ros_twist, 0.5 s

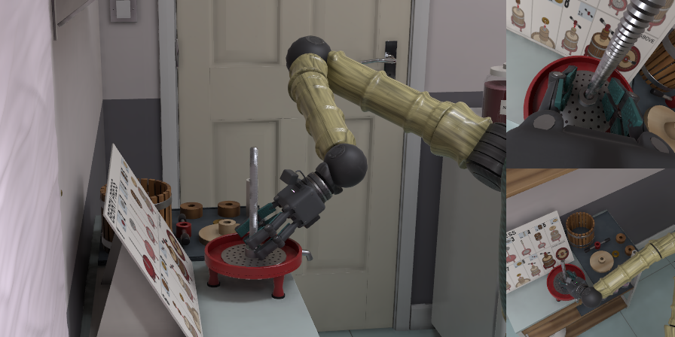R 667 -232 92, 81 -9 -58, -11 -99 0, 56. Camera 1325 1150 685, -41 -87 -28, -90 43 1

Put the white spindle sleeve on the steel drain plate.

twist: {linear: {x: -0.029, y: 0.002, z: 0.109}, angular: {x: 0.00, y: 0.00, z: 0.03}}
gripper: {position: 0.056}
